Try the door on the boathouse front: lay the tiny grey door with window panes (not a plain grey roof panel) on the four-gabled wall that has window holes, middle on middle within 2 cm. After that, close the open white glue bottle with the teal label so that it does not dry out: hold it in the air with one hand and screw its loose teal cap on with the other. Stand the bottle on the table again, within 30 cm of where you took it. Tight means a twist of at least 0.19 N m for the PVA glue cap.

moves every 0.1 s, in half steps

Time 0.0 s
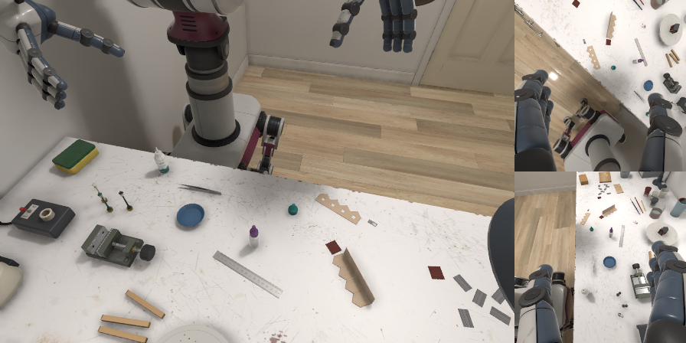C548 R426567371577558474469497405126t500425645i523574647m500574647r477574647e383477442 L548564385492590457412474461126t500576645i523426647m500426647r477426647e595560457

hold
Li500498499r500498499
Li500490495r500490495
Li500486493r500486493
Li500480489r500480489
Li500485491r500485491
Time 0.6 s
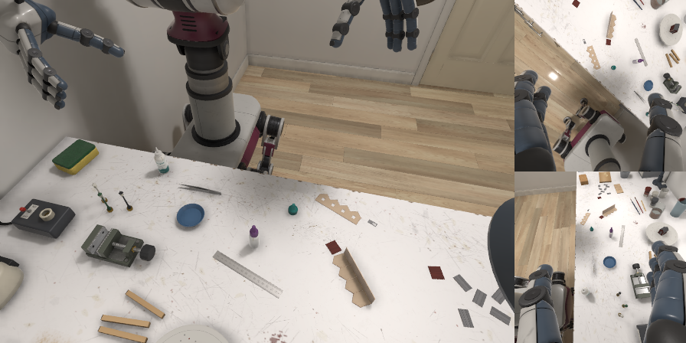C548 R426567371577558474469497405126t500425645i523574647m500574647r477574647e383477442 L548564385492590457412474461126t500576645i523413640m500426647r477413640e595560457

Li500487491r500487491
Li500491492r500491492
hold
Lt500499500i500496497m500501500r500496497
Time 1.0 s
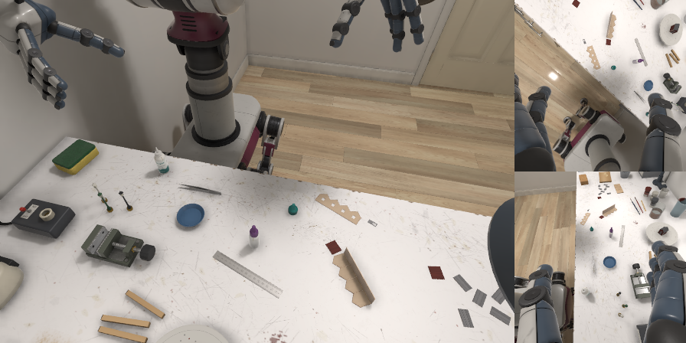C548 R426567371577558474469497405126t500425645i523574647m500574647r477574647e383477442 L548564385492590457412474461126t500576645i523400631m500426647r477400631e595560457

L501508495502498499500t500491500m500509500
L504522486504496500500t500488500m500512500
L508542474507492500500t500489500m500511500
L511560463510490501500t500491499m500511499
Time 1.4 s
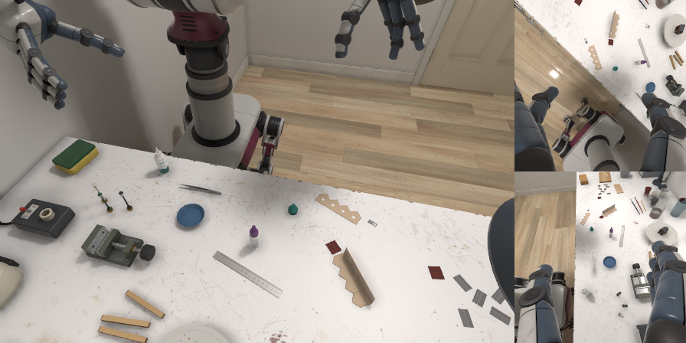C548 R426567371577558474469497405126t500425645i523574647m500574647r477574647e383477442 L549568383493591460413475458110t500565645i523397629m500437647r477397629e595559457

L515578454514486501500t500492500m500511500
L517590446516484500500t500493500m500511500
L517596442518482499500t500494500m500512500
L519596441518482499500t500493499m500512496
